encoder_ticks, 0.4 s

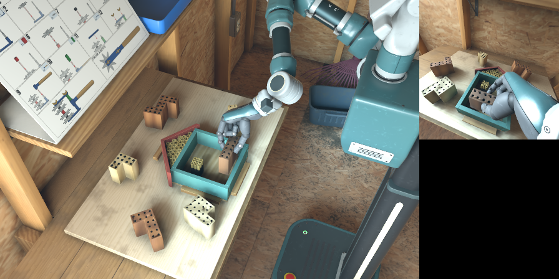R joints 109 12 -106 130 -132 70 -40, 382 166 153, 0 46 -89, 100 2 0, 12, tips 15 28 124, 15 66 125, 6 45 63, -10 42 56, -22 41 51. Torso joints 668. Base. Camera 116 899 1077, 27 -60 -75, -92 -40 -1
3286,2189,839,3532,551,2843,1594,12,15,28,124,15,66,125,6,45,63,-10,42,56,-22,41,51,668,0,0,2048

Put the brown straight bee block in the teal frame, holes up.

3223,2170,787,3531,451,2860,1635,0,18,58,113,20,37,113,6,45,63,-10,42,56,-21,41,51,668,0,0,2048
